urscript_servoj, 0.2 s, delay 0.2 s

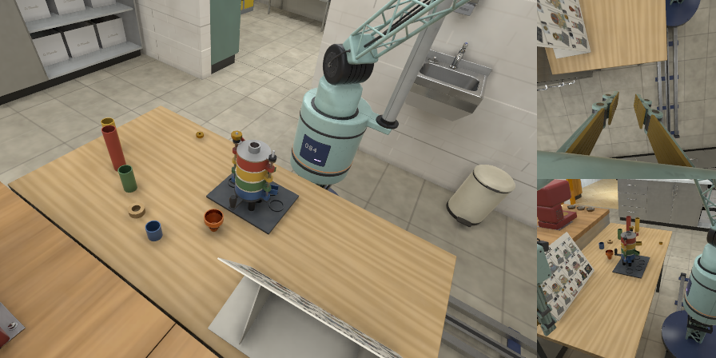R joints -53 38 77 0 65 158, 557 707 317, 0 0 -100, -97 25 0, 40. Torso joints 83. Base. Camera 1129 304 774, -64 -32 -70, -54 83 11
servoj([-0.9306, 0.6666, 1.3432, -0.0021, 1.1323, 2.7532])
rq_move(198)
set_torso([0.083])
set_base([0.000, 0.000, 0.0000])

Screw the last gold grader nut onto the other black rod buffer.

servoj([-0.9169, 0.6474, 1.3786, -0.0010, 1.1149, 2.7042])
rq_move(185)
